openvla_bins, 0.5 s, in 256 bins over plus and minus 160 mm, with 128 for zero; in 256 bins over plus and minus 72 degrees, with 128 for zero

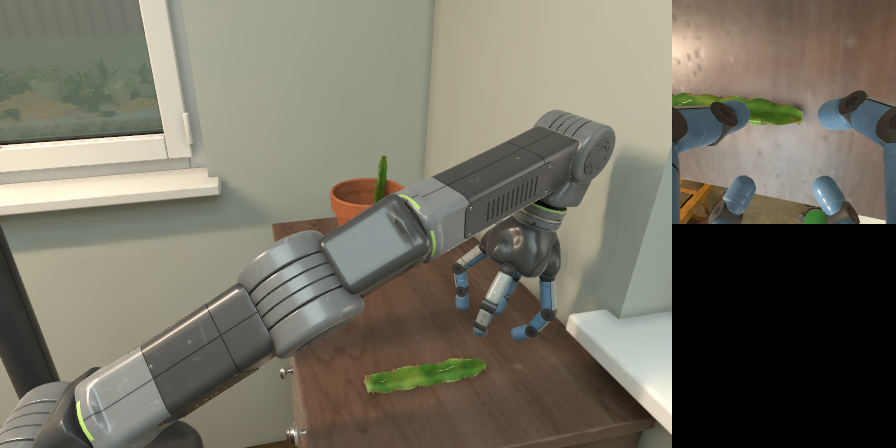R 219 129 655, -24 89 40, 79 42 -44, 66, tips 0 -41 147, 41 0 146, 0 41 146, -41 0 147. Camera 500, -2 -90 -44

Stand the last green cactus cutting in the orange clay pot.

130 131 126 128 127 127 112 128 128 128 128 128 128 128 128 128 128 128 128
